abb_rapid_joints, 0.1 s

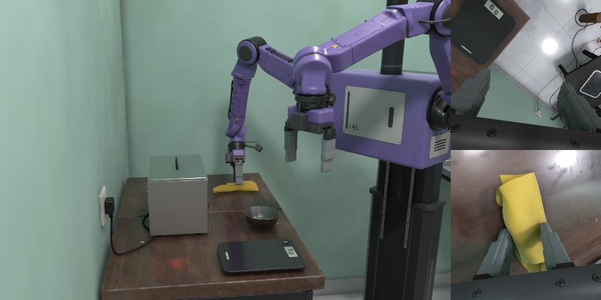R joints 153 54 -68 108 56 -49 -72, 174 -537 27, 24 36 -90, 49 75 44, 40. L joints 152 -4 19 87 16 -77 43, 525 101 321, 0 0 -100, 0 100 0, 94. Torso joints 756. Base. Camera 1327 778 622, -62 -74 -26, -77 64 0
T_ROB_R: MoveAbsJ [153.1,54.0,-68.3,108.4,55.5,-48.6,-72.0], vmax, fine, tool0;
T_ROB_R: g_MoveTo 40.1;
T_ROB_L: MoveAbsJ [152.1,-4.4,19.4,87.0,16.0,-77.2,43.4], vmax, fine, tool0;
T_ROB_L: g_MoveTo 94.0;
Set_torso [755.9];
Set_base [0.0,0.0,0.0];

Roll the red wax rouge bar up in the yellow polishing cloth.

T_ROB_R: MoveAbsJ [152.0,51.7,-67.4,110.6,55.1,-43.1,-73.7], vmax, fine, tool0;
T_ROB_R: g_MoveTo 43.6;
T_ROB_L: MoveAbsJ [152.1,-4.4,19.4,87.0,16.0,-77.2,43.3], vmax, fine, tool0;
